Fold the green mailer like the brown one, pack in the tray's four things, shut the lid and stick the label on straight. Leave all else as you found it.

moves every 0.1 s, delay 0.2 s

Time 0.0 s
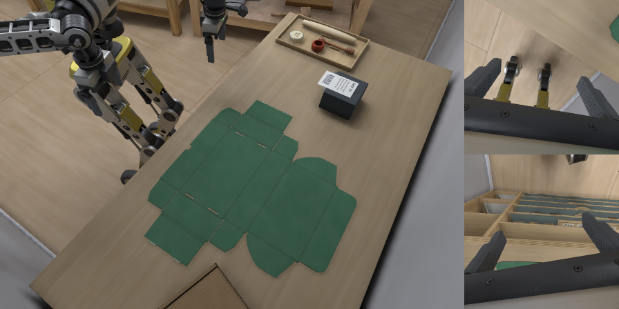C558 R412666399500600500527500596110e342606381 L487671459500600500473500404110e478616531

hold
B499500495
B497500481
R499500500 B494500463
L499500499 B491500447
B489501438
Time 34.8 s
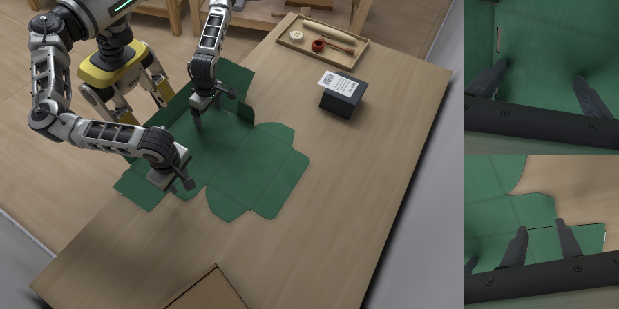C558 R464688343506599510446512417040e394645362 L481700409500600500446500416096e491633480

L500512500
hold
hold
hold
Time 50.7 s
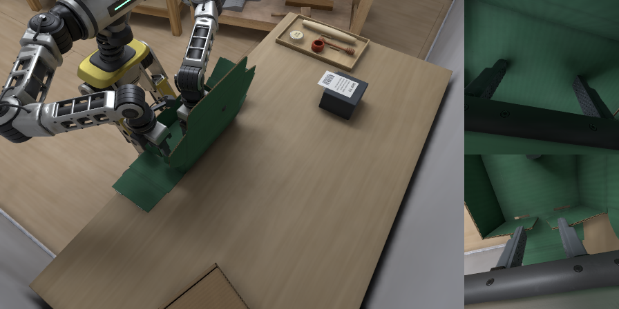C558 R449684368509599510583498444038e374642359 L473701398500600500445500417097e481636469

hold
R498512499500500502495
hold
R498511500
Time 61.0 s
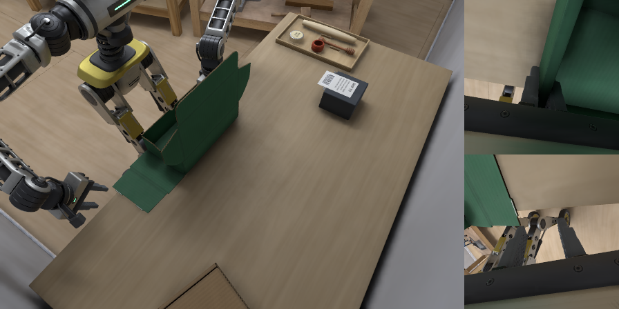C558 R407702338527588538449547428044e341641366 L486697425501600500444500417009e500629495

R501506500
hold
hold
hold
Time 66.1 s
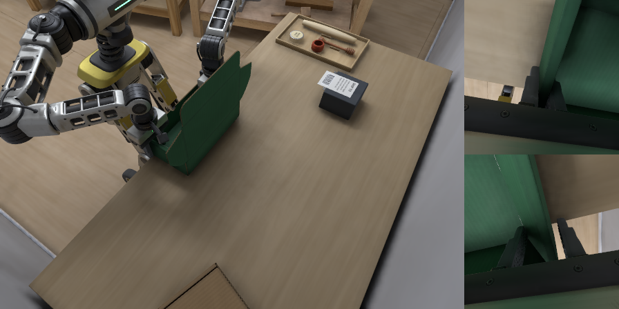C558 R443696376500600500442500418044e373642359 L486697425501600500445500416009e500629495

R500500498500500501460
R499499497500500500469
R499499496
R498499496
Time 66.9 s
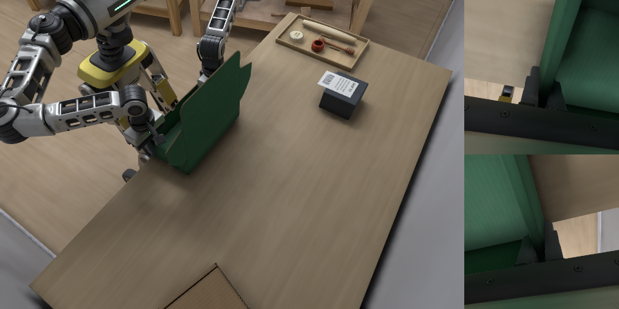C558 R441696374501600500443500418009e370642359 L486697425501600500445500417009e500629495

hold
R501503500501501501507
R501507500
R501510500
R501511500
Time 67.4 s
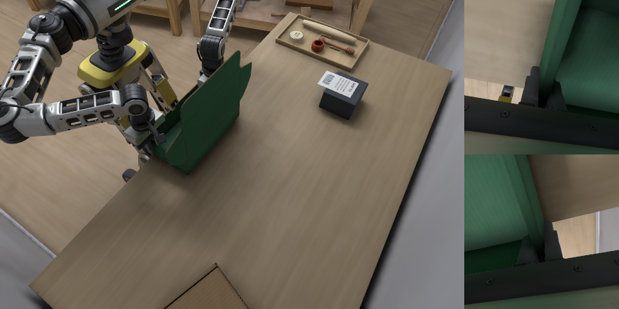C558 R441696374500600499443500418009e371642359 L486697425501600500445500417009e500629495

R501511500
hold
R501509500501501500507
hold
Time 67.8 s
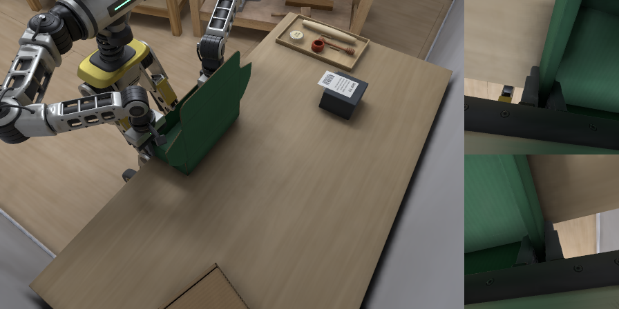C558 R441697374500600499443499418010e371642359 L486697425501600500445500417009e500629495

hold
R500496500500500501504 L500497500500500500504
R501484500 L501485500
R501470500 L501471500
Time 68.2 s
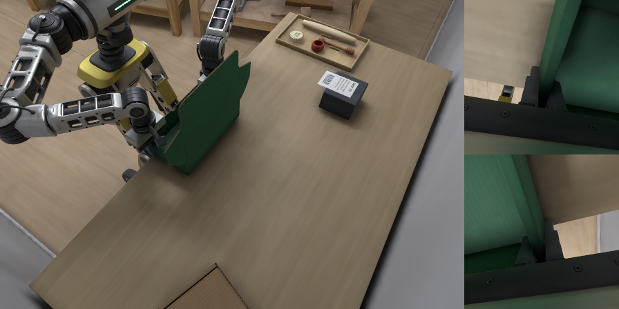C558 R441698374500600500442500418010e371643359 L486697425501600500445500417009e500629495

R502464501 L502464501
R509464506e513486499 L509464506
R518467512e523485500 L518467512e502488507
R529476519 L528476519500499500500e505486522
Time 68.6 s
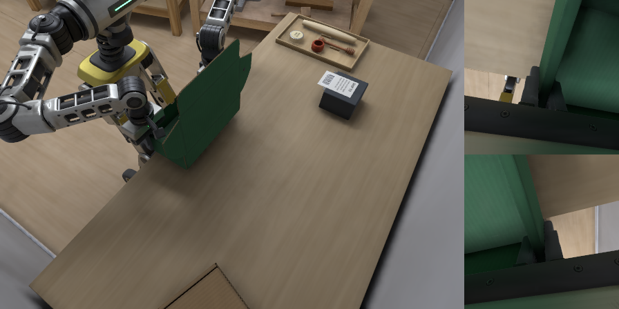C558 R442687374500600500443499418009e372640359 L487687426501600500445500417009e500624496

R536487524 L535486525e508492529
R540492526 L538492527e509498530
R539494526500500499500 L538495527e507500527
R536495524 L535495525
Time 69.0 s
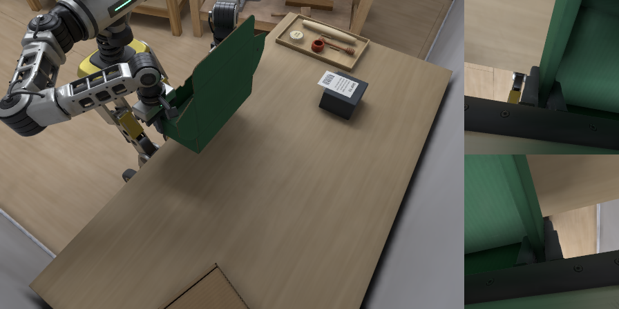C558 R453677382499600500443499418009e386635360 L498676433500600500445500416009e502619505

R532496521500501499500 L531495522
R525497516 L524496517
R517498511 L516498511
R508499505 L507499505
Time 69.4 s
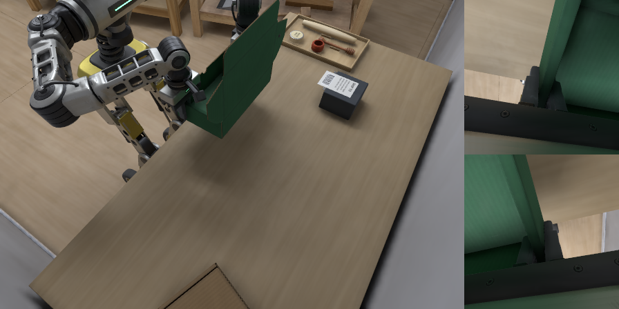C558 R468674392500600500444500417009e403633365 L513674444500600500445500416009e505619516

hold
hold
L499500500500499500500 B499500501
B492500509
B478500524
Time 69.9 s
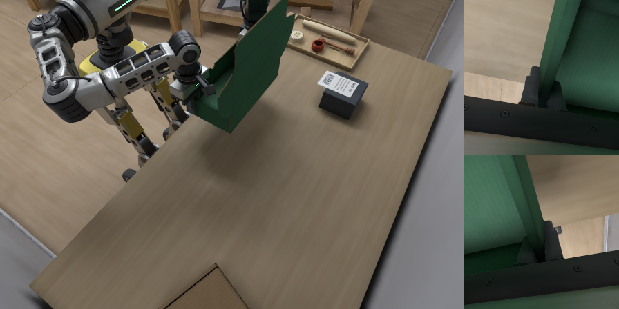C558 R472674395500600500443500418009e407632367 L517673447501600500445500416009e505619518

L499499502 B463499542
R499498503 B451497556
L499499502 B444496565
B441496568
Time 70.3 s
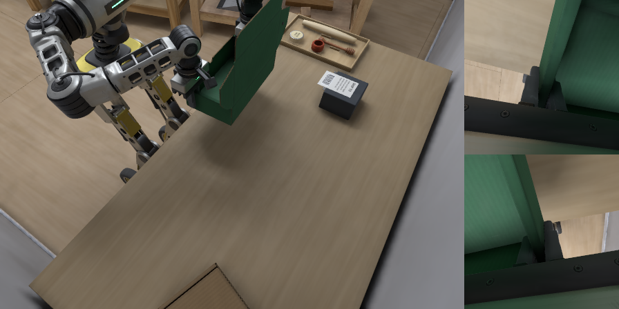C558 R472674405500600500449500414009e408632373 L512673459500600500451500413009e496619530

R500500500 B442497566
B448498559
B459498547
B473498532
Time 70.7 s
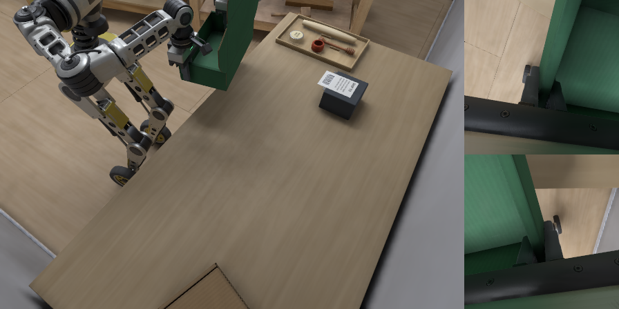C558 R464674433500600500467500406009e408632389 L493673495501600500469500405009e463619561

B489499515
R501501498500502500500 L501501497 B505500507
B520501512
B533501525
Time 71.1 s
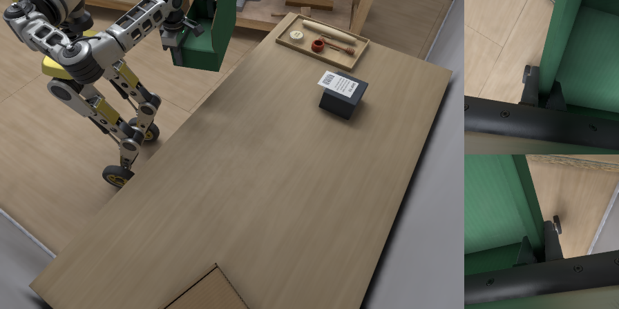C558 R457674448500600500477500403009e407632398 L480673512501600500480500402009e444619574

R503501501500501500500 L502501502 B545501536
B554502543
B560503548
R501500501 B562503550
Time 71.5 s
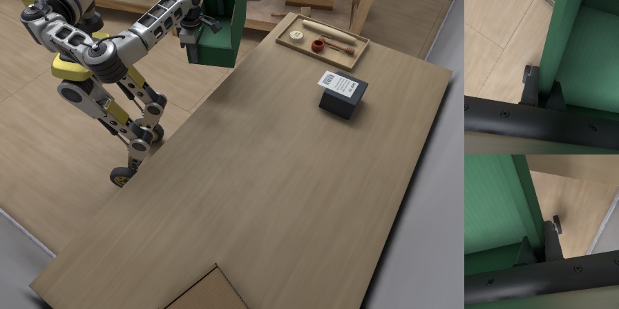C558 R473674452500600500483500402009e426632399 L492673518501600500486500401009e452619578

B562503550
L499500500 B558503547
B551502541
B540501533
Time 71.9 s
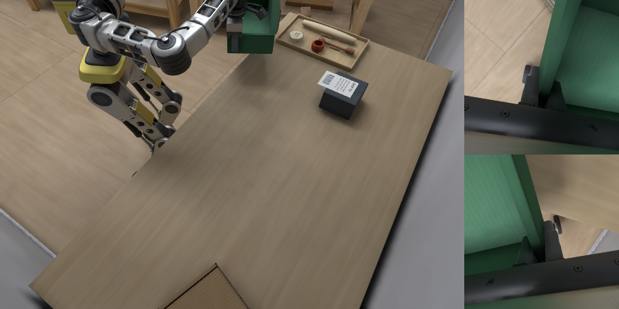C558 R506674467500600500497500400009e467632408 L515673534501600500500500400009e466619588

B528501523
R498499499 B514501512
R498499499 L499499499 B504500500
B500500489
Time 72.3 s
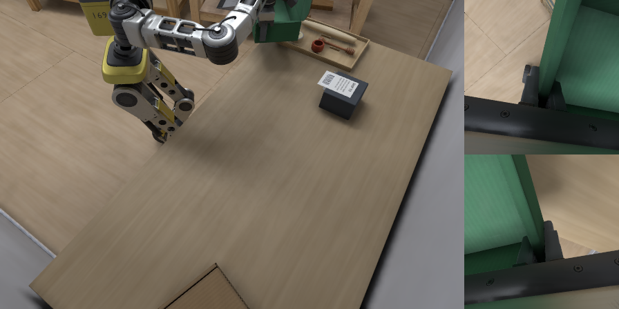C558 R527674480500600500507500400009e494632418 L529673548500600500511500401009e475619596

L499499498 B501500479
R501500499 B503500469
R501500499 L501500499 B505499459
B505499449
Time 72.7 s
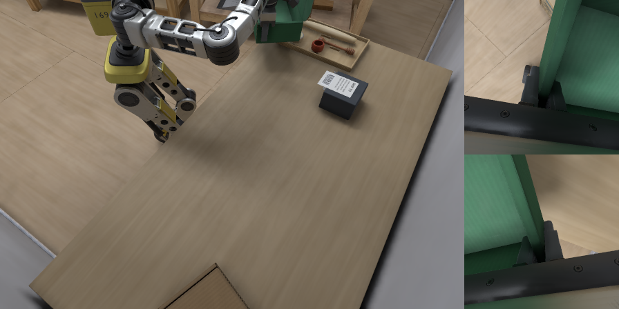C558 R527674477500600500505500400009e493632415 L531673545501600500508500400009e478619595

B506500441
B506500435
R500500500 L500500500 B507500429
B507499424
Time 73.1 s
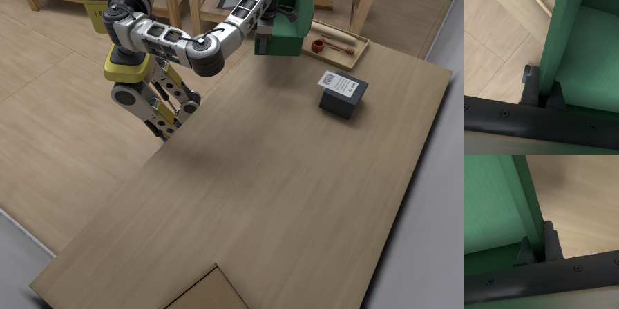C558 R525674460500600500490500400009e481632404 L538673527501600500493500400009e493619583

B508499421
B508500419
B508500419
L499500500 B507500420
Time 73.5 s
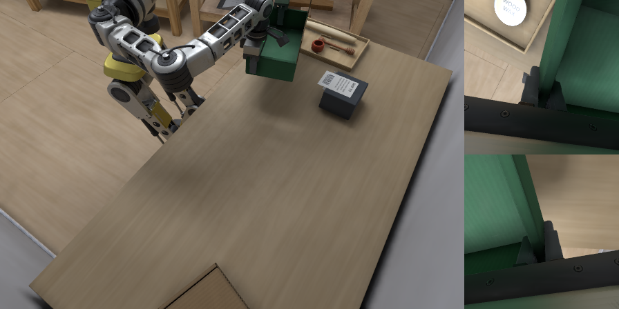C558 R516674435500600500469500405009e461632390 L544673497501600500472500404009e512619562

B507499422
B507499426
B507499432
B506500438
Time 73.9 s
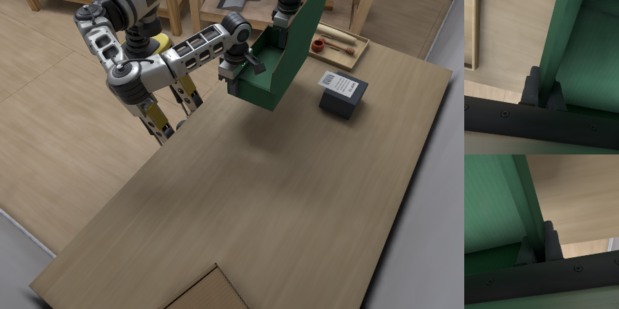C558 R500674411500600500447500415009e437632380 L542673465501600500450500414009e527619536

L500499501500500500500 B505500445
B504500454
B503500463
B502500473
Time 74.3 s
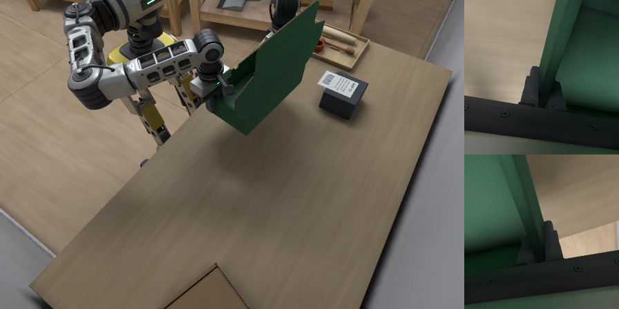C558 R484674396500600500432500427009e416632377 L536673440501600500434500424009e534619513

L500500501 B502500484
R502500501 L501500502 B501500494
hold
hold
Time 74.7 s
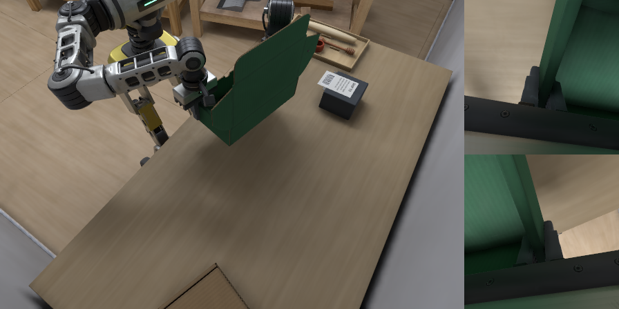C558 R476674390500600500426500433009e406632377 L531673430501600500428500430009e536619502

L499500500
hold
hold
R500501500 L500501500
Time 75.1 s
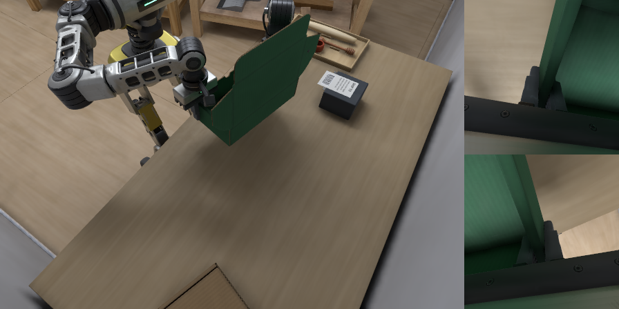C558 R477674390500600500426500433009e407632377 L532673430501600500428500430009e536619502

R501509500 L501509500
R501520499 L501519500
R501531499 L501531500
R501537499 L500537500
R500537500 L500537500
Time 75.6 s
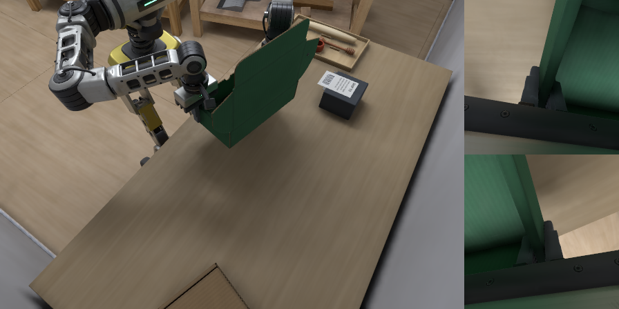C558 R477678390500600500426500433009e407634377 L532677430501600500428500431009e537621502

R500532500 L500533500
R500525500 L500526500
R500519500 L500519501
R500510500 L500509500
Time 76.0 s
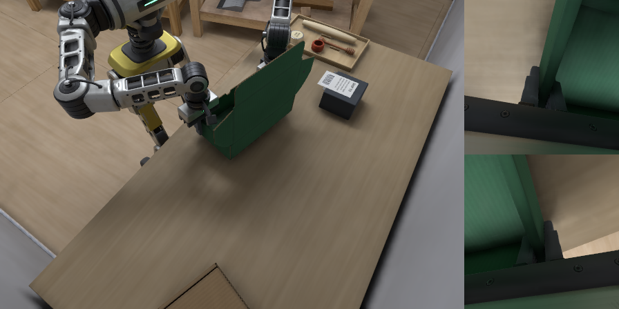C558 R477693390500600500426500433009e406641377 L532692430500600500428500431009e538628502

hold
L500501500500499500504
hold
hold
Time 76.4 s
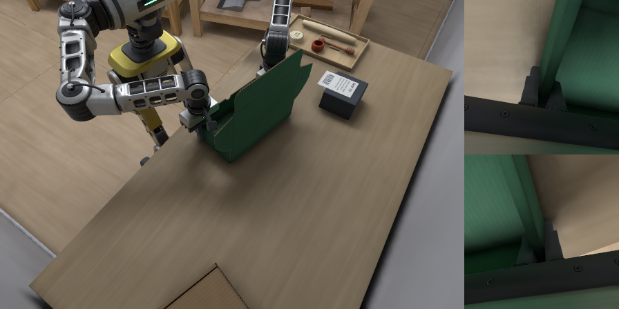C558 R477698390500600500426500433009e406644377 L532697430501600500428500430009e538631501

hold
R500500500 L500500500500500500500
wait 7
R500500500500500500520 L500500500500500500517
hold
hold
hold
R500498500 L500497500
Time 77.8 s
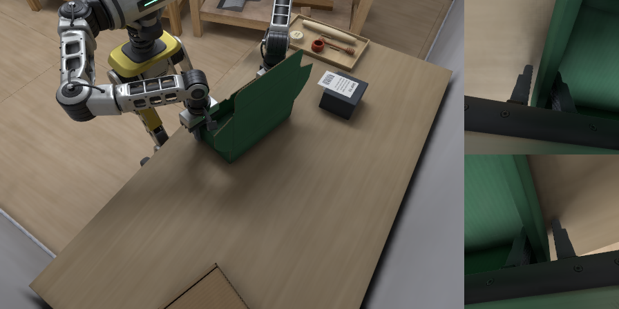C558 R477698390500600500426500433029e406644377 L532697430500600500428500431026e538631501

R500489500 L500487500
R500477500500499500500 L500475500
R500466500 L500464500
R500460499500499500500 L501458502500498500500
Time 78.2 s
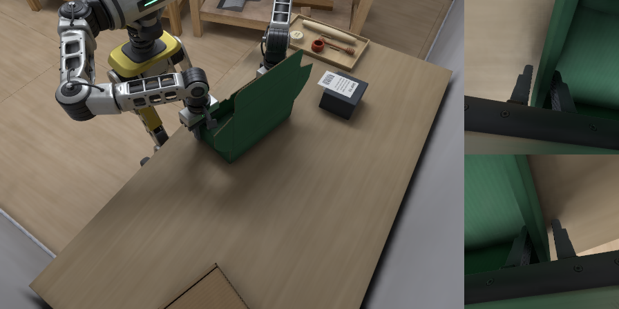C558 R477695390500600500426500433029e406643377 L532693430500600499428500431026e538630502

R497457496500496500500 L507457509500493499500
R491459492500491500500 L514463519501487499500
R483467485500483500500 L521475530501479499500
R478477479500476501500 L527486537500474499500
